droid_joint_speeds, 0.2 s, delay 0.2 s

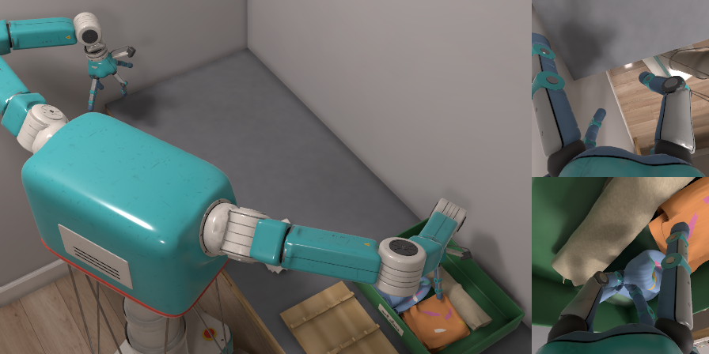R joints 41 88 -61 79 -78 76 25, 367 -591 37, -16 9 -98, -88 44 18, 0, tips 0 1 121, 83 0 119, 0 15 120, -75 0 122. L joints 62 96 -59 120 -78 74 -48, 386 388 182, 8 -13 -99, 4 -99 13, 69, tips 0 41 123, 97 0 108, 0 -42 123, -96 0 109. Torso joints 400. Base. Camera -641 -709 1484, 57 32 -76, 51 -86 2

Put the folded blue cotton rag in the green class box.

[0.00, 0.00, 0.00, 0.00, 0.00, 0.00, -0.01, 0.90, 0.000, -0.047, 0.025, 0.000, 0.000, 0.000, 0.000, 0.060, 0.026, 0.005, 0.000, 0.003, 0.00, 0.00, 0.00, 0.00, 0.00, 0.00, 0.00, 0.45, 0.000, 0.000, 0.000, 0.000, 0.000, 0.000, 0.000, 0.000, 0.000, 0.000, 0.000, 0.000, 0.000, 0.000, 0.000, 0.00]
